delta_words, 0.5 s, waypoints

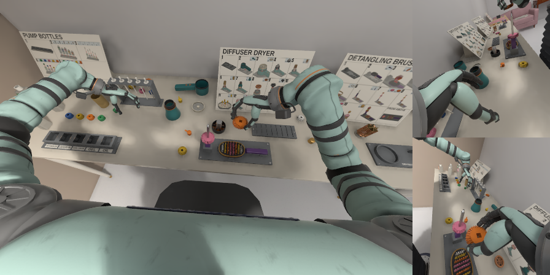R 108 373 255, -31 92 -26, -62 1 79, 42, tips 12 10 104, 18 63 105, 4 65 105. L -350 489 400, 19 92 -34, -88 1 -47, 66, tips 12 0 104, 18 -79 105, 4 -78 105. Base. Camera 630, 0 89 46, 100 0 0

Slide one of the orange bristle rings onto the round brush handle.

R left 101 down 6 away 8 ccw 6 tipleft 1 close 14t502521496i499487497m500491498 L right 0 tipaway 0 open 1t500501500i500500500m500499500 B500500500
